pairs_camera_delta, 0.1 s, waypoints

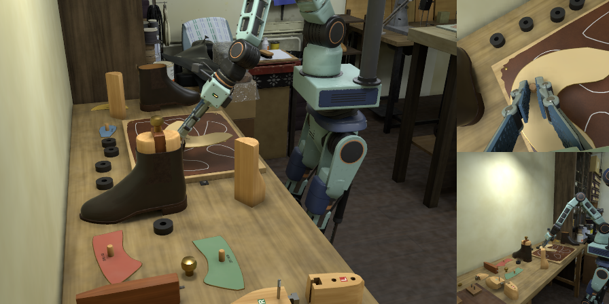R -128 -66 1373, -61 71 34, 2 -42 91, 13. Base. Camera 658, 0 -91 -42

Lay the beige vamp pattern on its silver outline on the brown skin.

position x=-18 y=+14 z=+18 rotation rx=+0.1 ry=+14.0 rz=+5.9 grip=-13
